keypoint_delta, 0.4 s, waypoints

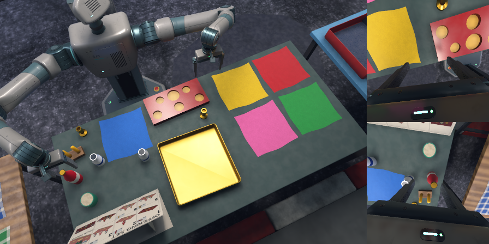R -574 1074 245, 1 100 0, -92 1 -40, 88. L 79 1143 802, 0 100 0, -96 0 -30, 128. Base. Camera 1274, -4 92 40, 100 4 0

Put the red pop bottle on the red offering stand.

R470499495498501500499500498 L500500500500500501500500501
